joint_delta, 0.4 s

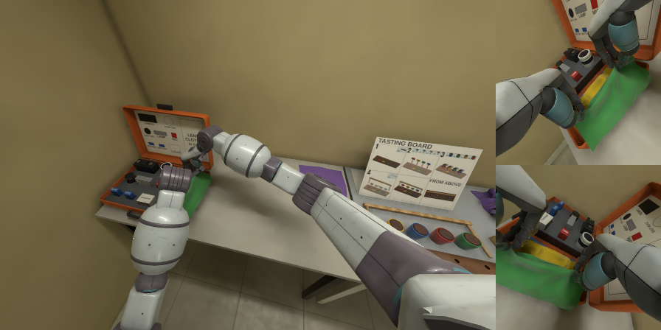R joints 67 8 -61 74 57 -63 -15, 732 204 909, 1 -1 -100, 39 92 -1, 0, tips 25 56 149, 30 77 154, 6 67 154. L joints 21 10 -10 121 -21 -107 50, 578 260 908, -1 0 -100, -65 -76 1, 0, tips 21 -45 152, 29 -64 154, 6 -62 154. Torso joints 543. Base. Head -5 45. Camera 143 -7 1524, 70 -6 -71, -9 -100 0

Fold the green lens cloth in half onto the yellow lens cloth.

R498482497470485516509500t500514494i500487495m500492496 L495509514483516528496501t503474490i499516493m500507496 B500500500
